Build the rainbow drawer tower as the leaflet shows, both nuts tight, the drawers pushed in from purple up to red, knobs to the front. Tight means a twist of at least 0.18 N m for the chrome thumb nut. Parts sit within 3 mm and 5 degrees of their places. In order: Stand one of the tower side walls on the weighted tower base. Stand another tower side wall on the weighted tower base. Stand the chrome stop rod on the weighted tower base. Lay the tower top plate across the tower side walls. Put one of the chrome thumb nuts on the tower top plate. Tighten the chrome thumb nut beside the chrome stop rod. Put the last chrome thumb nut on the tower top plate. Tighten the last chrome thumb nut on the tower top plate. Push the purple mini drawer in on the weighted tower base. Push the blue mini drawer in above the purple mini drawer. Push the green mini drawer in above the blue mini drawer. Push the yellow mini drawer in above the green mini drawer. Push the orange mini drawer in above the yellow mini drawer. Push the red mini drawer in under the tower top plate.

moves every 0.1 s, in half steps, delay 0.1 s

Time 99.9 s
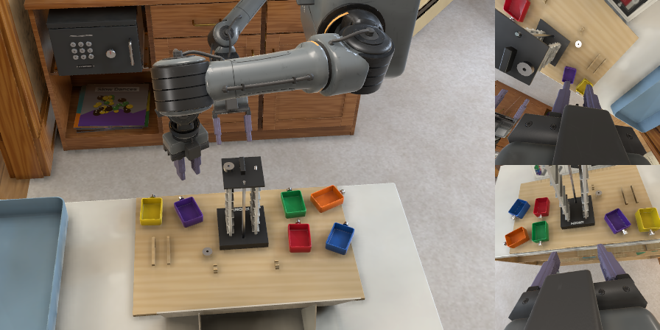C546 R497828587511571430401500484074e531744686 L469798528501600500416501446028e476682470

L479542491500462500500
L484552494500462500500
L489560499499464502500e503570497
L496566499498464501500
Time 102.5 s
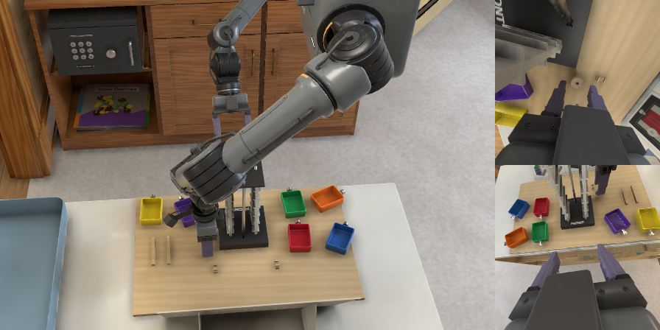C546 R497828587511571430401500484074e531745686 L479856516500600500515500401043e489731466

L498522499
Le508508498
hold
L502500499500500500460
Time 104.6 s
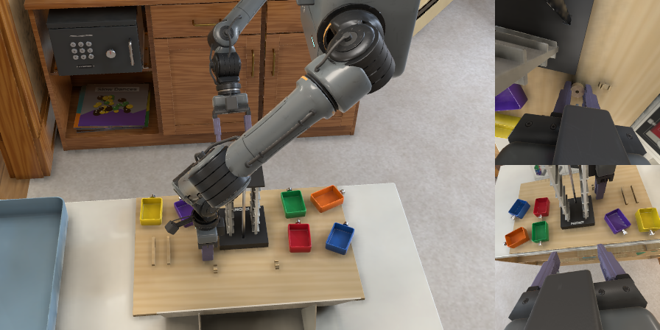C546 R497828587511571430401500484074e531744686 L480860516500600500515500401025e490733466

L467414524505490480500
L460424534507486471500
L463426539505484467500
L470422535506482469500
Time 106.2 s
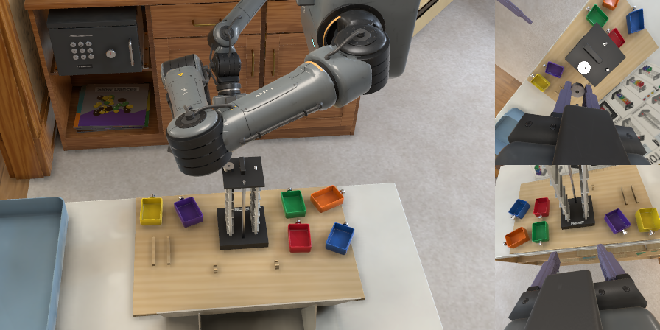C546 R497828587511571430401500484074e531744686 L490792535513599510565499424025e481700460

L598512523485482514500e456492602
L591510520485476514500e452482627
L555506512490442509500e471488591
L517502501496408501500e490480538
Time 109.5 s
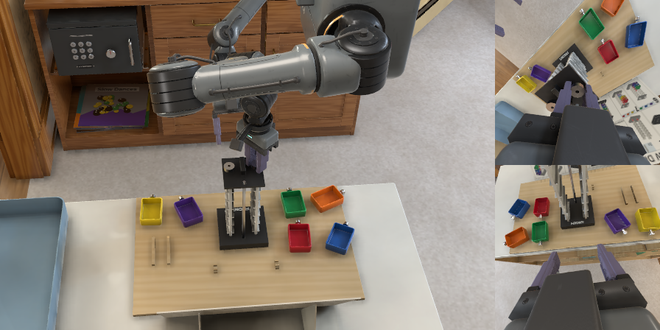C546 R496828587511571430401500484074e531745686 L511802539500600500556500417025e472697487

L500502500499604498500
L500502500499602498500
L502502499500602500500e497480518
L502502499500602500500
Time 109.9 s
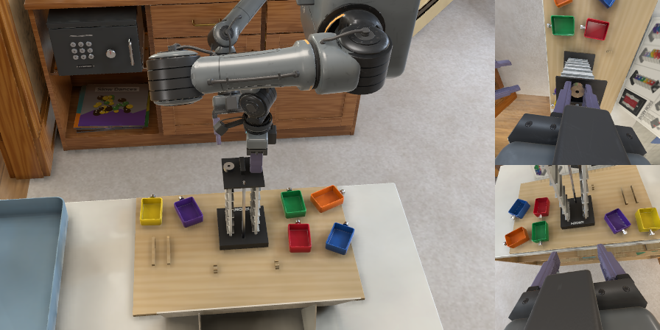C546 R497828586511571430401500484074e531745686 L511802539500600500481500402025e471692491

L501502498498602501500
L501502498500602500500
L501502498500602500500e498478521
L499502498498602501500
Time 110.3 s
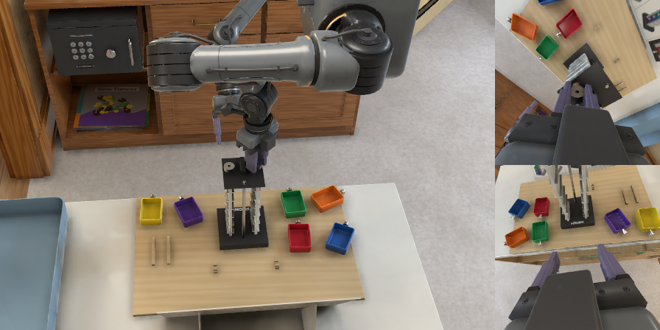C546 R496828587511571430401500484074e531744686 L511802539500600500417500444025e471688495

L499502498498602501500
L499502498500602500500e499500504
L499502498500602500500e499510496
L499502498498602501500
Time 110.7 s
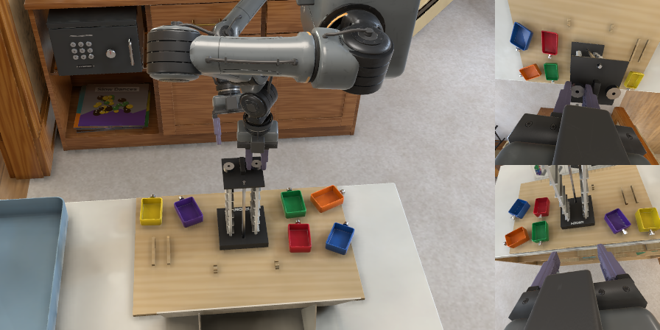C546 R497828587511571430401500484074e531745686 L511802539500600500400500510025e471686497

L499502498498602501500
L499502498500600500500e499508496
L499502498500600500500
L499502498500602500500
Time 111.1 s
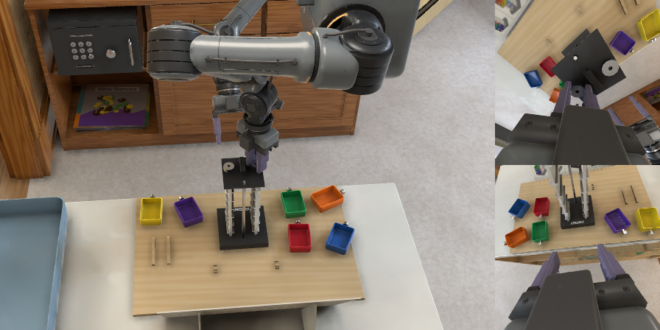C546 R497828587511571430401500484074e531745686 L511802539499600500444500583025e471685497

L500502500500596500500
L500502500498558501500
hold
L499502498500502500500
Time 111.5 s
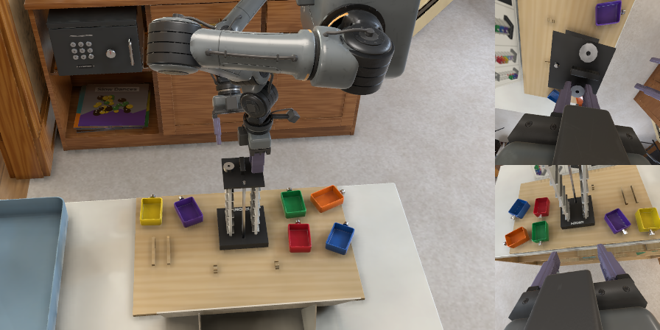C546 R497828587511571430401500484074e531745686 L511802539499600500486500599025e471683499

hold
hold
L500502500498500501510
L500502500500500500503
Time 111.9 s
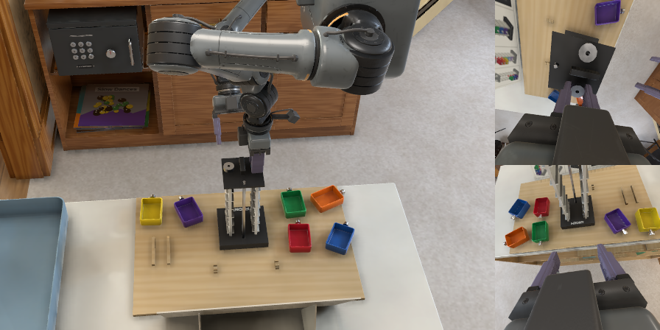C546 R497828587511571430401500484074e531745686 L511802539499600500487500599025e471683499

L499500498
L501488498
L501476502500492500500
L501480502500452500500
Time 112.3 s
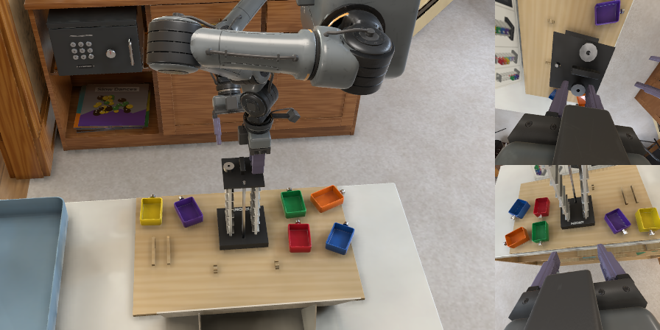C546 R497828587511571430401500484074e531745686 L511799539499600500485500599028e471681498

L500494500500412500500
L500500500500394500500
L500500500500392500500
L500500500500392500500
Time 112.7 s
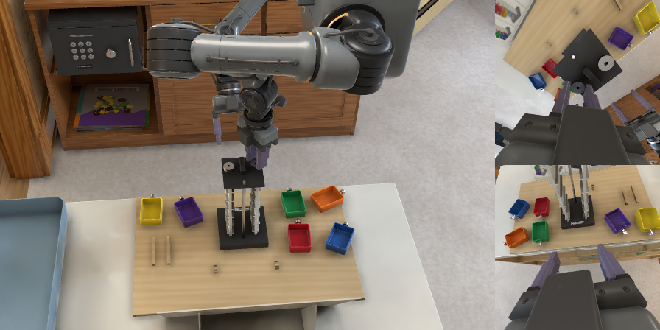C546 R497828587511571430401500484074e531745686 L511798539500600500421500562028e471685494

L500500500500392500500e499516490
L500500500500392500500
L500500500500392500500
L499500498500392500500
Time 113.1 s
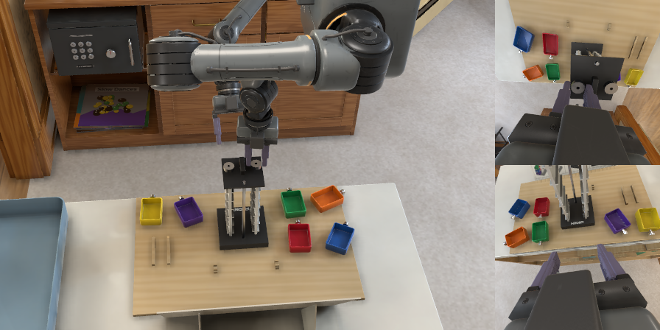C546 R497828587511571430401500484074e531744686 L511798539500600500401500483028e471689491

L500500500500390500500e501514487
L500500500500392500500
L502502501500392500500
L502502499498392501500
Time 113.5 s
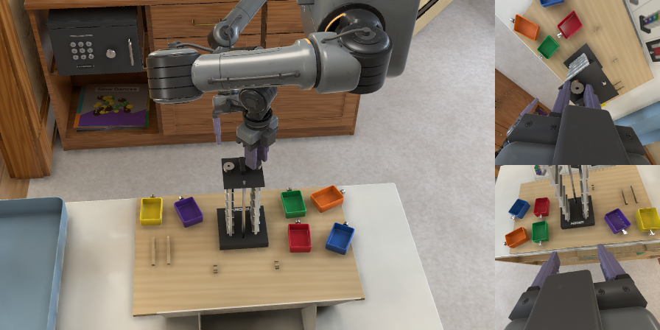C546 R497828587511571430401500484074e531744686 L511798539501600500438500421028e471691488

L500500500498392501500e500514494
L500500500501392502500
L500500500501392502500
L500500500500392500500e502512491
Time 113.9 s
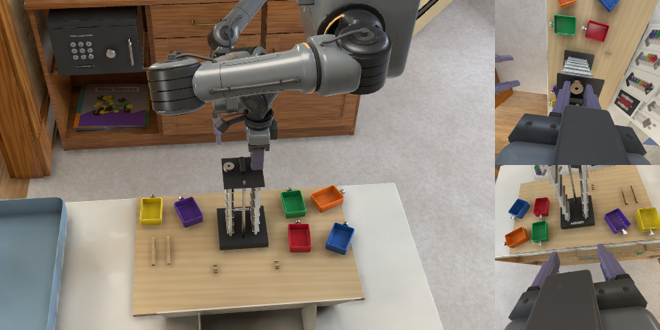C546 R497828587511571430401500484074e531744686 L511798539500600500527500404028e472697485

L500500500500392500500
L500500500500392500500
L500500500500392500500
L500500500500390500500
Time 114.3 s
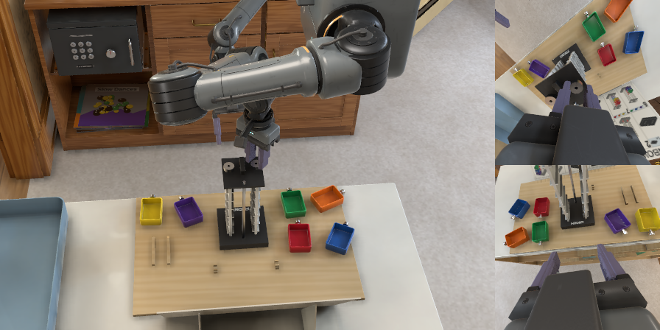C546 R497828587511571430401500484074e531745686 L511798539500600500590500455028e473700483

L500500500500390500500e503510495
L500500500500392500500e498490509
L500500500500392500500e496484509
L500500500500392500500
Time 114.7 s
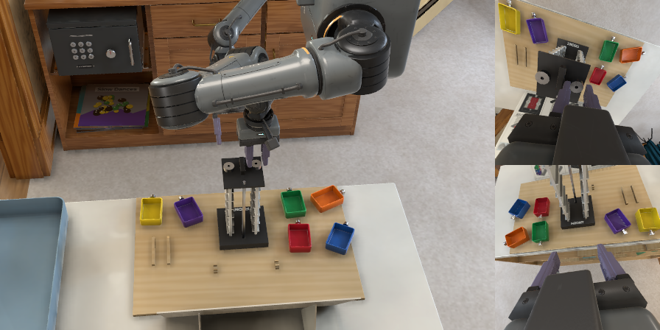C546 R497828587511571430401500484074e531744686 L511798539500600500593500537028e473700483

L500502500500400500500
L500510500500438500500
L500518500
L500518500500498500500e501508504
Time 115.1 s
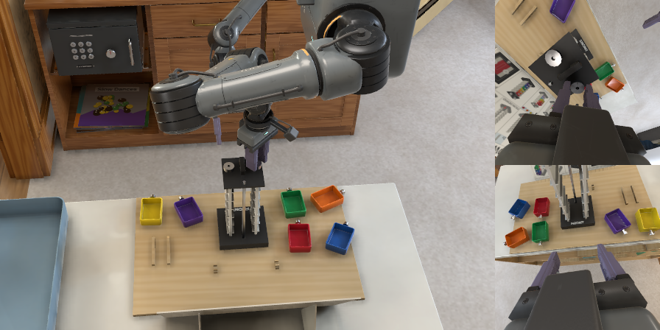C546 R497828587511571430401500484074e531744686 L511800539500600500565500576028e474704482

L499512502
hold
L500502500
L500500500500500500490
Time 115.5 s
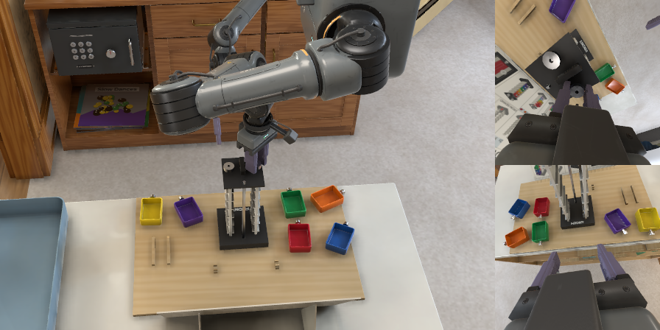C546 R497828587511571430401500484074e531744686 L511802539500600500565500576028e474704483

L500500500
hold
hold
L500500500500508500500
L500500500500546500500
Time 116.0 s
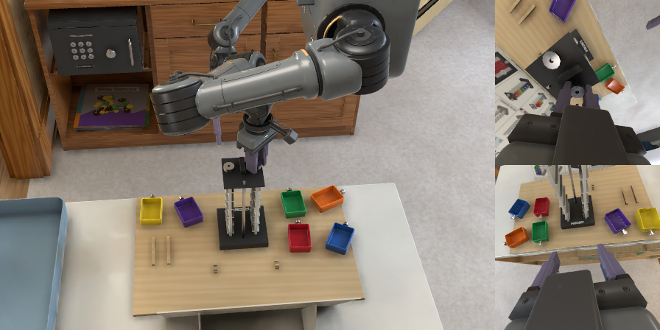C546 R497828587511571430401500484074e531744686 L511802539500600500565500576025e474704483

L500500500500588500500
L500500500500606500490e495480512
L500500500500608500500
L500500500500608500500
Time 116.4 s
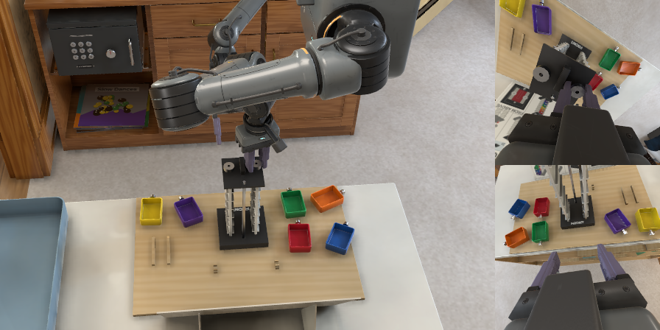C546 R497828587511571430401500484074e531745686 L511802539500600500598500520025e473701485

L500500500500608500500e496478514
L500500500500608500500
L500500500500608500500
L500500500498608501500
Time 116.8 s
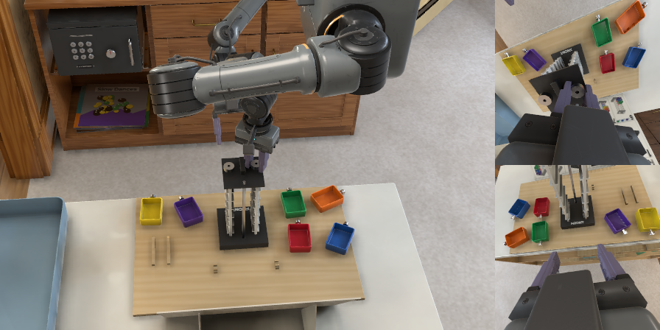C546 R497828587511571430401500484074e531745686 L511802539500600501586500449025e472697486

L500500500498608501500e494476522
L500500500500608500500
L502500499499608498500
Re498500501 L502500499498610501500e498478521
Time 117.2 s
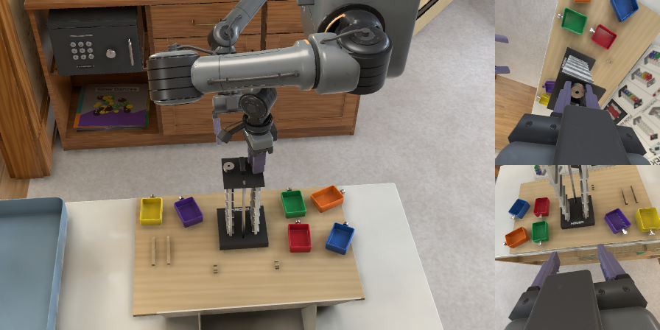C546 R497828587511571430401500484074e531744686 L511802539500600500521500402025e471693490

L500500500500610500500
L500500500500608500500e499476519
L500500500500608500500
L500500500498608501500
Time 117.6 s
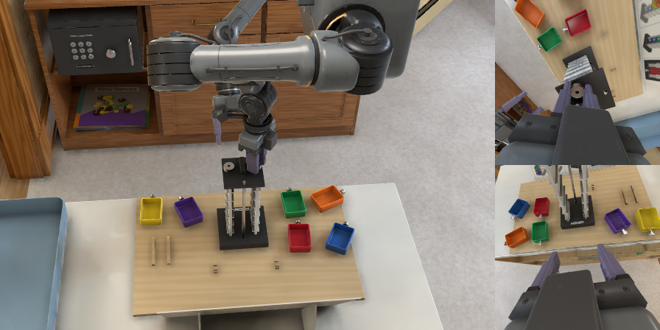C546 R497828587511571430401500484074e531744686 L511802539500600500433500426025e471687495

L500500500500608500500e500494506
L499500498500608500500e499502498
L499500498500608500500
L500500500500608500500e499500504
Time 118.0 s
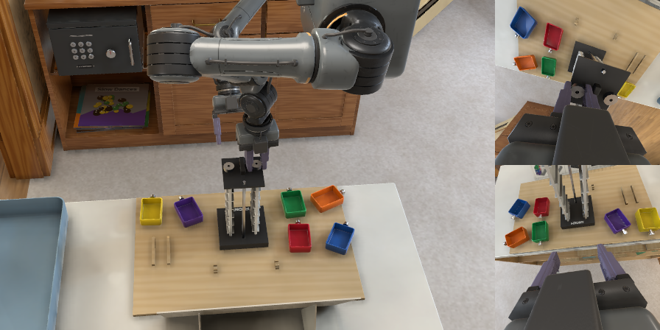C546 R497828587511571430401500484074e531744686 L511802539500600500400500500025e471686497

L500500500500608500500e499506498
L500500500500608500500
L500500500500608500500e500490508
L500500500500610500500e499508496
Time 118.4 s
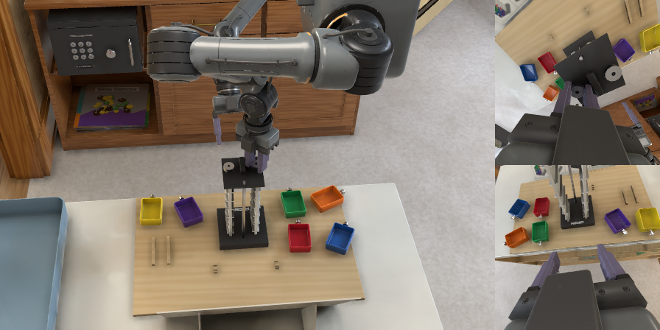C546 R497828587511571430401500484074e531744686 L511802539500600500426500567025e471686497

L500500500500602500500
L500500500500562500500
hold
hold
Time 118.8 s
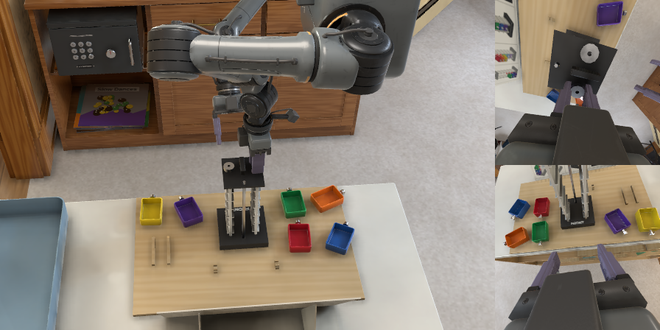C546 R497828587511571430401500484074e531744686 L511802539500600500485500599025e471685497

L500500500500500500500
L500500500500500500510
L500500500500500500503
L500498500
L500486500
L500474500500492500500
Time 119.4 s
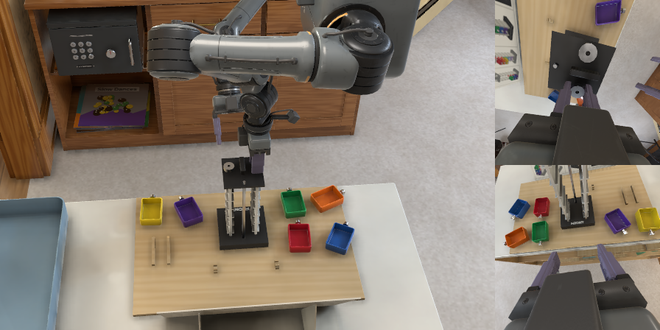C546 R497828587511571430401500484074e531744686 L511802539500600500486500599035e471684497

L500480500500454500500
L499494498500412500500
L500500500500394500500
L500502500500392500500
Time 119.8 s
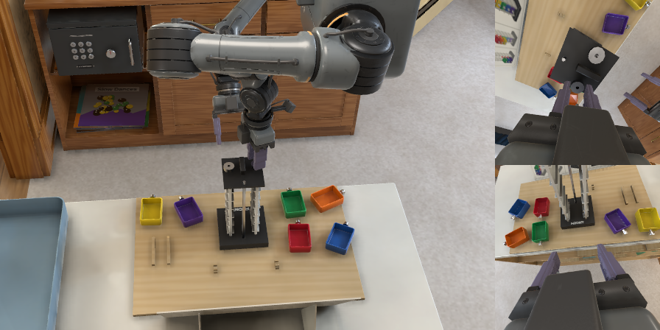C546 R497828587511571430401500484074e531744686 L511798539500600500453500588028e471684495

L500502500500392500500
L500500500500392500500e499516488
L500500500500392500500
L500500500500392500500
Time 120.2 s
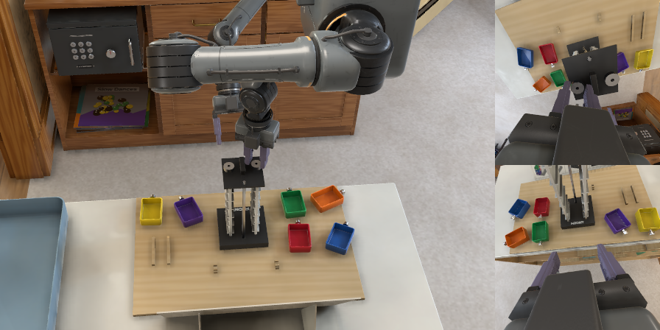C546 R497828587511571430401500484074e531744686 L511798539500600500403500524028e471689491

L500500500500392500500
L502500499500392500500e504514493
L502500499498392501500
L500500500498392501500
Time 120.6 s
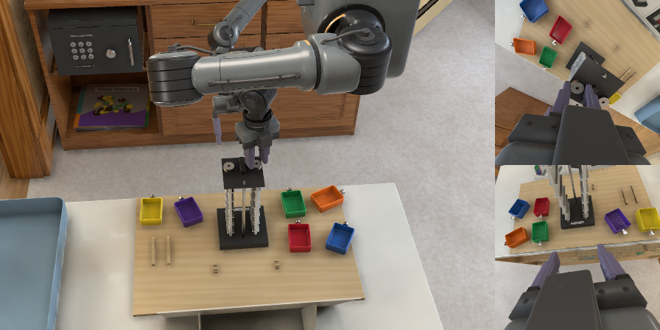C546 R497828587511571430401500484074e531745686 L511798539500600500423500436028e472693488

L500500500501392502500
L500500500501392502500
L500500500500392500500e503516489
L500500500500392500500
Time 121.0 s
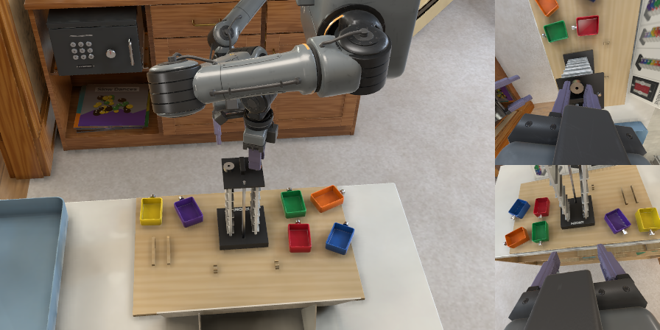C546 R497828587511571430401500484074e531745686 L511798539500600500486500401028e472697485

L500500500500392500500
L500500500500392500500e504516493
L500500500500392500500
L500500500500392500500e502510493
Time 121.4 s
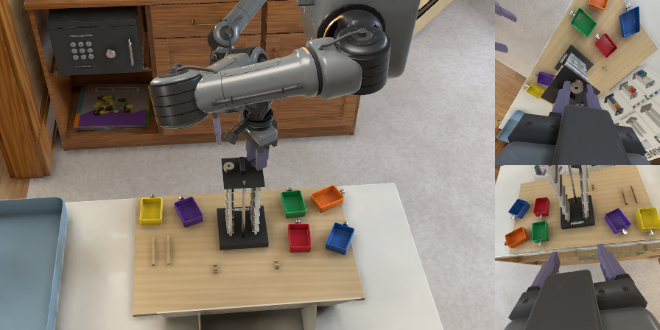C546 R497828587511571430401500484074e531745686 L511798539500600500572500430028e473702482

L502500499500392500500e500496506
L500500500500392500500e497484511
L500500500500392500500
L500500500500392500500
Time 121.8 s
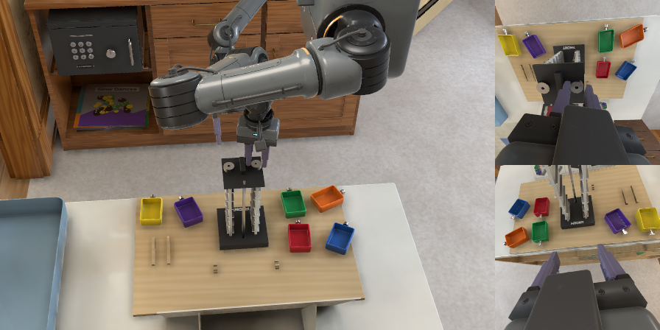C546 R497828587511571430401500484074e531744686 L511798539500600500600500506028e473701483

L500500500500392500500e503512495
L500502500500398500500
L500510500500438500500
L500518500500480500500
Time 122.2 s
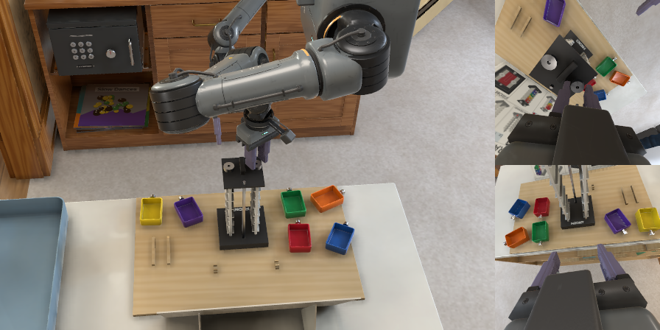C546 R497828587511571430401500484074e531744686 L511799539500600500571500570028e474703482

L498518501
L498512501500500500500
L500506500
hold
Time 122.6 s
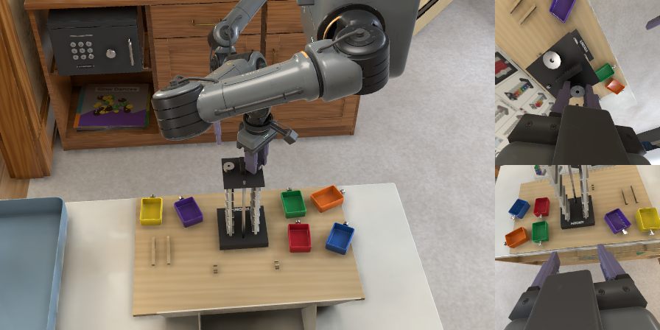C546 R497828587511571430401500484074e531744686 L511802539500600500565500576028e474706481

hold
L500500500500500500490
hold
hold
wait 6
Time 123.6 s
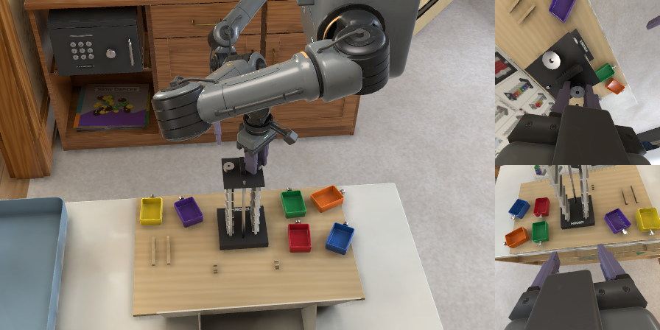C546 R497828587511571430401500484074e531744686 L511802539500600500565500576026e474706481

hold
L500500500500508500500
L500500500500546500500
L500500500500588500490e496486509
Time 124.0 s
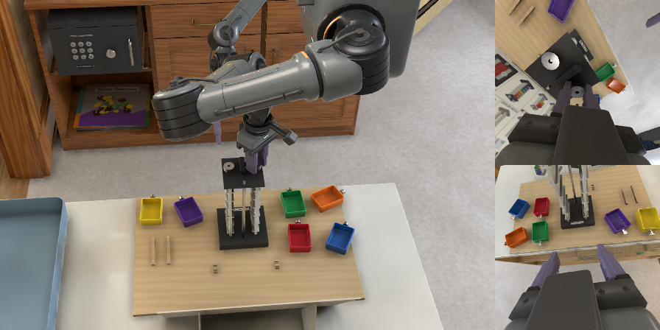C546 R497828587511571430401500484074e531744686 L511802539500600500576500565026e474706482

L500500500500606500500
L500500500500608500500e495480512
L500500500500608500500
L500500500500608500500
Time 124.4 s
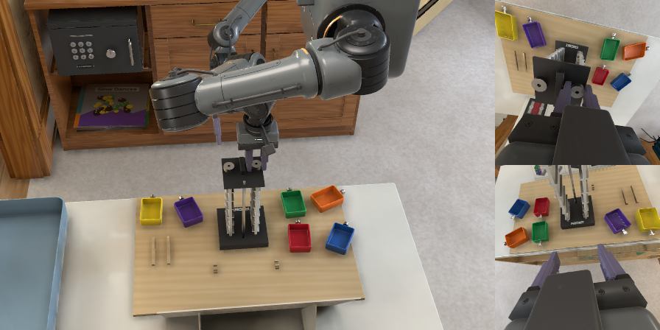C546 R497828587511571430401500484074e531744686 L511802539500600500599500489025e473702484

L500500500500608500500e496478516
L500500500500608500500
L500500500498608501500
L502500499498608501500
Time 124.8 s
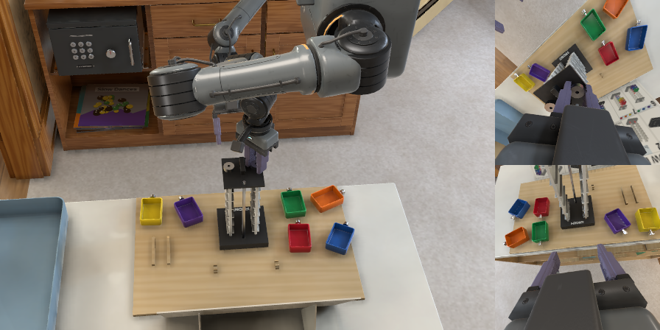C546 R497828587511571430401500484074e531744686 L511802539500600500558500419026e472698487

L500500500500608500500e497476518
L500500500499610498500
L500500500498610499500
L502500499500608500500
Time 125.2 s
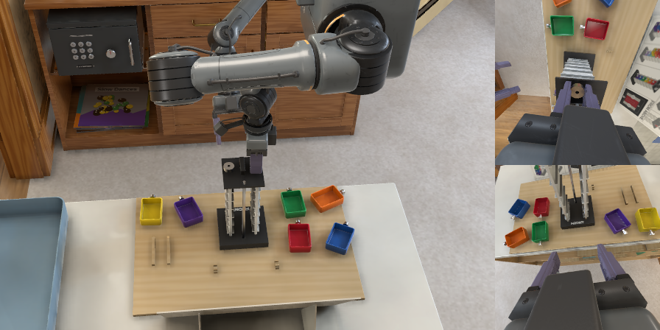C546 R497828587511571430401500484074e531744686 L511802539500600500478500402025e471693491

L502500499500608500500e498476521
L500500500500608500500
L500500500500608500500
L500500500500608500500
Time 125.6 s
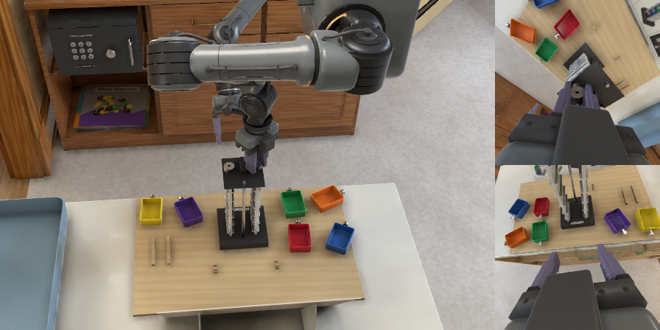C546 R497828587511571430401500484074e531744686 L511802539500600500413500450025e471688495

L500500500500608500500
L499500498500608500500e499496504
L499500498500608500500e499500504
L500500500500608500500
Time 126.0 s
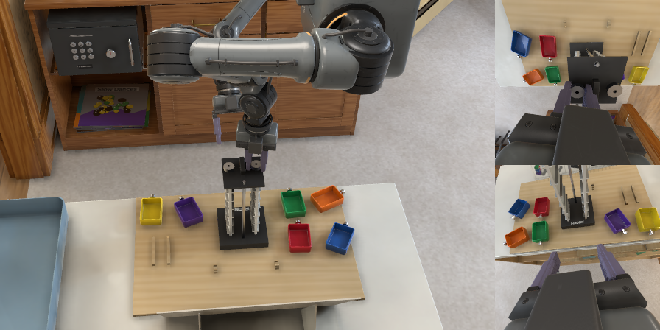C546 R497828587511571430401500484074e531744686 L511802539500600500405500531025e471686496

L500500500500610500500e499508496
L500500500500610500500
L500500500500608500500
L500500500500600500500
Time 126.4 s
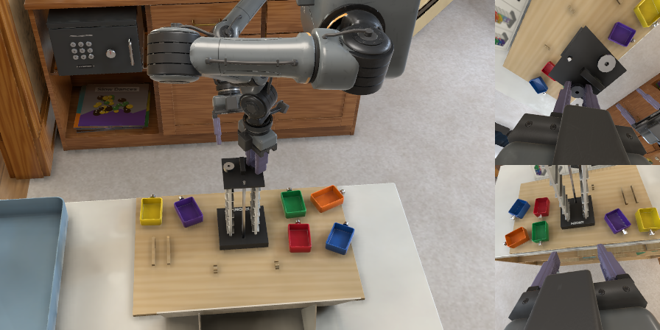C546 R497828587511571430401500484074e531744686 L511802539500600500460500592025e471685498

L500500500500562500500
L500500500500520500500
hold
hold
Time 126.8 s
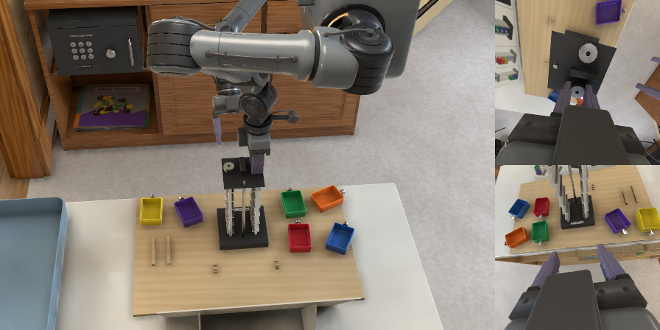C546 R497828587511571430401500484074e531744686 L511802539500600500486500599025e471684499

L500500500500500500510
L500500500500500500503
L500492500
L500478500
L500476500500476500500
L499488498500432500500
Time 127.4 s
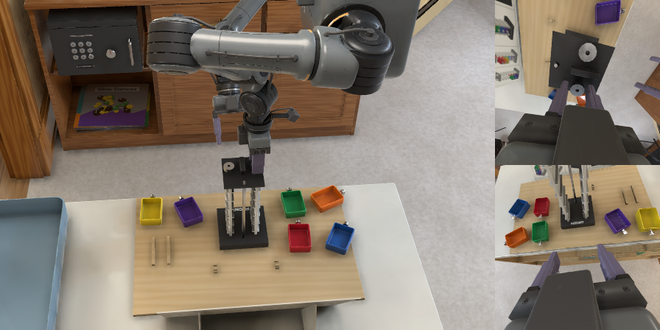C546 R497828587511571430401500484074e531744686 L511799539500600500484500599030e471681498

L500498500500400500500
L500500500500392500500
L500500500500392500500
L500502500498392501500e500516494
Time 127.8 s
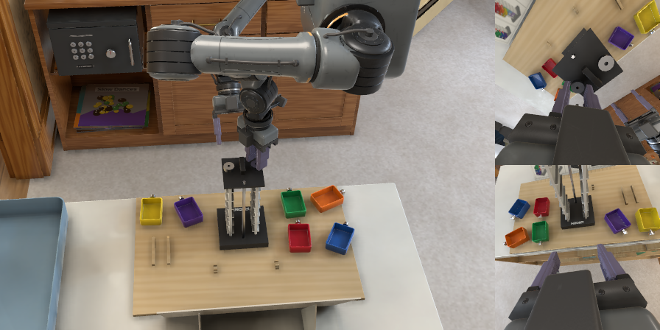C546 R497828587511571430401500484074e531744686 L511798539500600500421500562028e471686493

L500502500498392501500
L500500500501392502500
L500498500501392502500
L500500500500392500500
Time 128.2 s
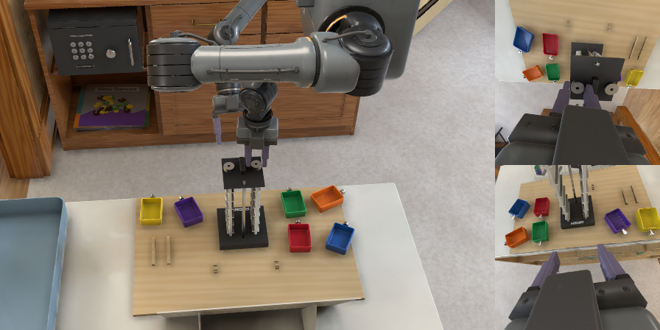C546 R497828587511571430401500484074e531745686 L511799539500600500401500483028e471690491

L500500500500392500500
L500500500500392500500e504514491
L502500499500390500500
L500502500500392500500
